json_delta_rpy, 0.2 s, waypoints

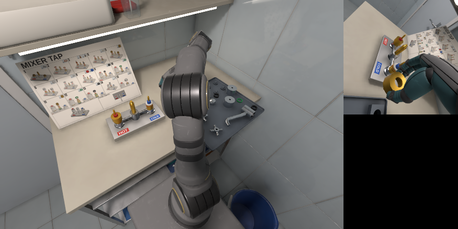R 422 -166 153, 0 -1 -100, 46 89 -1, 36, tips 12 13 105, 20 61 105, 5 61 105. Base. Head -34 50. Camera 3 115 591, 53 -36 -76, -56 -83 0

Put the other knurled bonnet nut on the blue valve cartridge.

{"arm": {"position": {"x": 27.2, "y": 45.8, "z": 12.8}, "rotation": {"roll": 0.7, "pitch": 0.0, "yaw": 12.0}, "grip": 0.27, "thumb": {"thumb_x": 0.5, "thumb_y": 14.6, "thumb_z": -2.0}, "index": {"index_x": -0.7, "index_y": -6.8, "index_z": -1.2}, "middle": {"middle_x": -0.1, "middle_y": -7.6, "middle_z": -2.3}}, "base": {"forward": 0.0, "left": 0.1, "turn_left": 0.0}, "head": {"pan": -0.1, "tilt": 0.0}}
